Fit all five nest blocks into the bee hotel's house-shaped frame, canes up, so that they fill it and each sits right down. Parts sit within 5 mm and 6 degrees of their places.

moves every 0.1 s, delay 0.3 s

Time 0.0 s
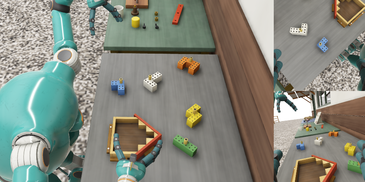C545 R502700388520507598598507480126t500425646i512574647m488574647e432731301 L468674525531590470428502431126t500575645i512426647m488426647e408676569

hold
R500497500e503504503 L499497500
R499489500500500499500e507507508 L498490500500500499500e497490500
R499480500e509504512 L498482500e494481500
R499473500e510496513 L498475500500500499500e495474500
R499471500500500499500e509491513 L498472500e497472501
R499474500e506488512 L499474500e496472501
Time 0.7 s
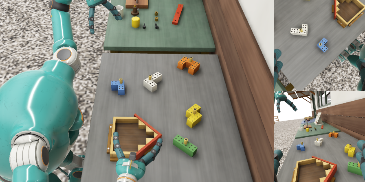C545 R502697388520507598598506480126t500425646i512574647m488574647e434733302 L468671525532590470428503431126t500575645i512426647m488426647e408675569

R500477500e503486511 L499477500500500499500e493473501
R500479500e501485511 L500478500e491473501
R500479500e501484512 L500478500500500500500e491471500
R501484500e499486513 L502483499e490470500
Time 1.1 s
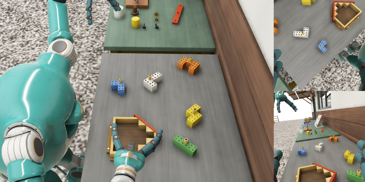C545 R501684388519507598598505480126t500425646i512574647m488574647e438729308 L467659525533590470428504431126t500575645i512426647m488426647e406663569

R503494500500501502500e496491514 L505491499500500502500e488473500
R503503500500500503500e497499510 L506499500e492483499
Re500502504
R501502500 L501502500
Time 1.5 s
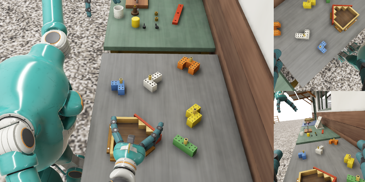C545 R502676388519507598598505480126t500425646i512574647m488574647e438723313 L467651524533590470427504431126t500575645i512426647m488426647e403651570

R500497500
hold
L499499500500500500500 B499501498
B494505490
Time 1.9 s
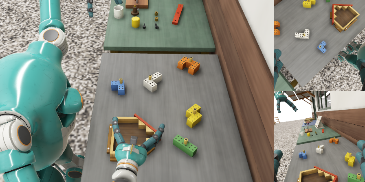C545 R503678388519507598598507480126t500425646i512574647m488574647e437723316 L469652525531590470427502431126t500575645i512426647m488426647e401647569

B485513476
B476522460
B469528448
B464532441
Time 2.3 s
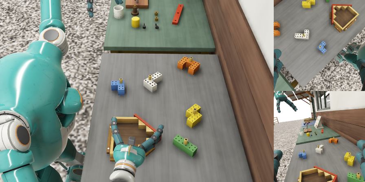C545 R501678387521507597597507478126t500425646i512574647m488574647e435723316 L470652524530590470426502433126t500575645i512426647m488426647e401647570

B463534438
B464533440
B468530446
B474524456
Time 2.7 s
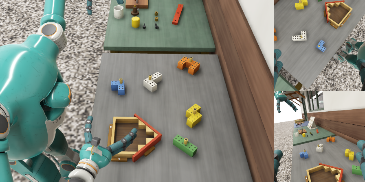C545 R478678386536507593593507463126t500425646i512574647m488574647e407723324 L469651526525590466416503445126t500575645i512426647m488426647e409647581

B482516469
B491508485
R501501497500500500500
hold
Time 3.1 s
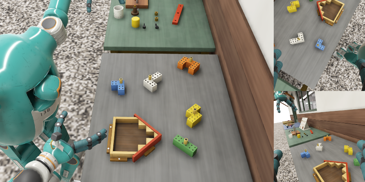C545 R458677389550507586586507450126t500425646i512574647m488574647e375723339 L470652529520590462409503458126t500575645i512426647m488426647e419647591

R501500499
hold
hold
hold
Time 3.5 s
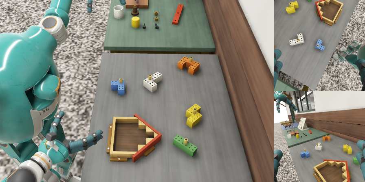C545 R456678388551507586585507448126t500425646i512574647m488574647e371723342 L470652528519590462409502460126t500575645i512426647m488426647e421647593

hold
R497509500 L503509498500502500500t500498500i500502500m500502500
R492518502 L507518496499505499500t500490500i500510500m500510500
R488529503 L510528493499507499500t500488500i500512500m500512500
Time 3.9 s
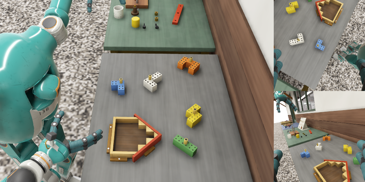C545 R456678388551507586585507449126t500425646i512574647m488574647e371723342 L470651528519590462409503460126t500575645i512426647m488426647e421647593

R485536503 L512536491499509499500t500489500i500511500m500511500
R483542503 L514542490498510499500t500492500i500511500m500511500
R482544504 L514545490498511499500t500494500i500511500m500511500
R483542504 L513547490498511499500t500494500i500511500m500511500
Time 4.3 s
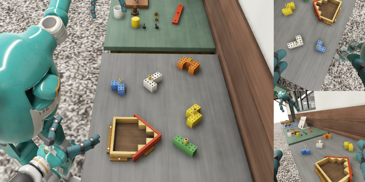C545 R453687389551507586585507448126t500425646i512574647m488574647e366727344 L473661526517590459406503467111t500565646i512436647m488436647e419648594

R485538503 L512548489498511499500t500494500i500511500m500511500
R488531503 L511548489498511499500t500493500i500511500m500511500
R490525502 L509548489498512499500t500493500i500511500m500511500
R493517502 L508548489498512499500t500492500i500512500m500512500
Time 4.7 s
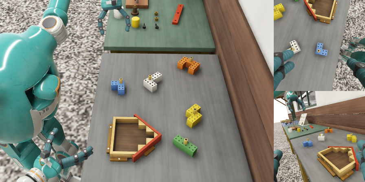C545 R445705391551507586585507448126t500425646i512574647m488574647e354738353 L479680521511588454402503483091t500557646i512449647m488449647e418649594

R496511501 L506548488498511499500t500491500i500512500m500512500
R498506501 L505548489498511499500t500491500i500512500m500512500
L504548489498511499500t500491500i500512500m500512500
R500500500 L503545490498510499500t500491500i500506500m500506500
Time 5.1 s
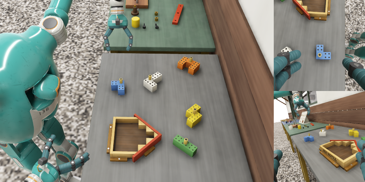C545 R441714392551507586586507449126t500425646i512574647m488574647e347742359 L482701517503587450400504500070t500549646i512462647m488462647e422649594

L501540491498509500500t500489500i500506500m500506500
L500533493499508500500t500488500
L500526494499506499500t500498499i500502499m500502499
L500518496499504499500t500492498i500508498m500508498
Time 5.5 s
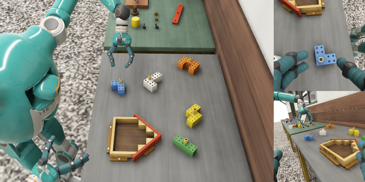C545 R441715392551507586586507449126t500425646i512574647m488574647e346742359 L483721512496585448401505516048t500538646i512473647m488473647e432650592

L500512497500503500500t500495500i500501500m500501500
Lt500491498i500505499m500505499
Lt500483495i500510497m500510497
Lt500499500i500497500m500497500
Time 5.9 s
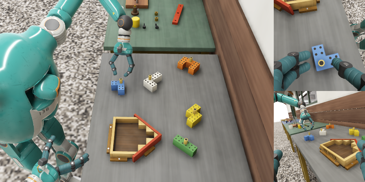C545 R441715392551507586586507449126t500425646i512574647m488574647e346742359 L482731510491584447403506524034t500529645i512478646m488478646e440652590

Lt500504502i500495501m500495501
L500501500
L498506501
L496512502500500499500
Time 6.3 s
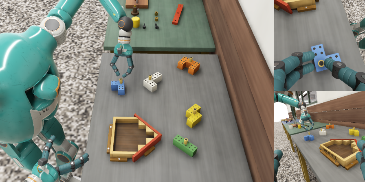C545 R441715392551507586586507449126t500425646i512574647m488574647e346742359 L482732510491584447403505525020t500519643i512482645m488482645e441653589

L497515502
L498515502
L500513501
L500510500
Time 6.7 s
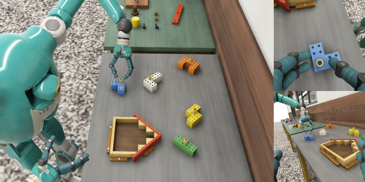C545 R441715392551507586586507449126t500425646i512574647m488574647e346742359 L481735510491585447403506525031t500525646i512477646m488477646e441653589

L500506500
hold
hold
hold
